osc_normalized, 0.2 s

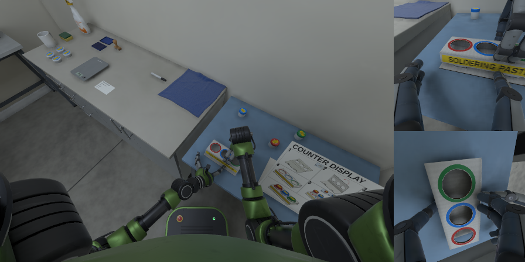R 417 -177 35, -22 17 -96, -76 58 28, 68, tips 0 -46 143, 12 40 144, -12 40 144. L 394 -69 24, 84 -30 -45, -39 -91 -13, 126, tips 0 75 146, 12 -74 147, -12 -74 147. Base. Camera 99 1 830, 51 0 -86, 0 -100 0

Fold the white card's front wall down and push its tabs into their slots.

[0.000, 0.000, 0.000, 0.000, 0.000, 0.000, 0.16, 0.000, 0.000, 0.000, 0.000, 0.006, -0.001, 0.000, 0.000, 0.000, 0.000, 0.000, 0.000, 0.000, 0.000, 0.000, -1.00, 0.000, 0.000, 0.000, 0.000, 0.000, 0.000, 0.000, 0.000, 0.000, 0.000, 0.000, 0.000]
